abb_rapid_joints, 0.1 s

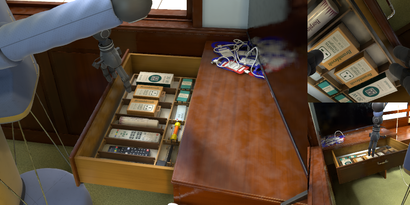R joints 111 15 -111 135 -66 -6 85, 512 43 856, 16 8 -98, -53 85 -2, 108, tips 0 -67 176, 15 63 178, -15 62 178. Torso joints 594. Base. Camera 589 -1397 1823, 4 79 -61, 99 -9 -7
MoveAbsJ [110.9,15.0,-110.5,134.7,-65.8,-5.8,85.1], vmax, fine, tool0;
g_MoveTo 107.5;
Set_thumb [0.0,-67.2,176.3];
Set_index [15.2,63.5,178.2];
Set_middle [-15.2,62.2,178.0];
Set_torso [594.4];
Set_base [0.0,0.0,0.0];

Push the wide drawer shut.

MoveAbsJ [111.1,10.6,-109.4,135.9,-67.8,-6.1,99.9], vmax, fine, tool0;
g_MoveTo 99.8;
Set_thumb [0.0,-64.4,176.3];
Set_index [15.2,58.4,178.1];
Set_middle [-15.2,57.2,178.0];
